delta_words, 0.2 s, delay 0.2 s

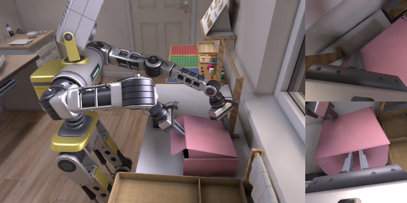R 85 647 733, 64 77 -3, -5 0 -100, 19. L 308 687 792, 37 90 -24, -79 17 -59, 0. Base. Camera 810, -3 55 83, 100 6 0

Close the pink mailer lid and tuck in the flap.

R right 12 up 2 near 1 tipaway 0 open 3 L left 5 down 11 near 1 tipleft 1 open 5 B500500500
